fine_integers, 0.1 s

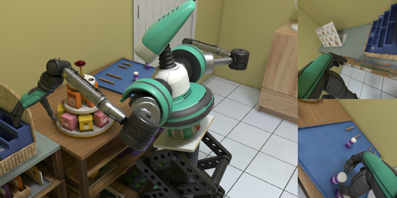R 284 -497 852, 0 0 -100, 97 25 0, 42, tips 15 18 124, 24 75 125, 6 75 125, -10 40 66, -22 39 59. L 359 490 1088, -1 0 -100, -81 -59 1, 96, tips 15 12 123, 21 -106 124, 4 -106 125, -13 -107 122, -28 -104 102. Base. Camera -412 1175 1753, 38 -77 -52, -89 -45 2
28420,-49707,85178,19223,24834,-27,4203,1497,1818,12403,2363,7531,12532,602,7511,12495,-982,4020,6642,-2155,3926,5921,35937,49024,108843,27954,-14261,-176,9600,1511,1201,12309,2107,-10568,12423,401,-10622,12529,-1250,-10690,12154,-2810,-10439,10221,0,0,0

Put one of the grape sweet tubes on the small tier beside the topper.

28434,-49663,83395,19224,24839,-30,4236,1507,1837,12379,2339,7521,12530,600,7517,12491,-1066,4028,6600,-2094,3962,5852,35952,49045,108826,27951,-14260,-177,9600,1511,1201,12308,2107,-10567,12423,401,-10621,12529,-1250,-10689,12154,-2811,-10439,10221,0,0,0
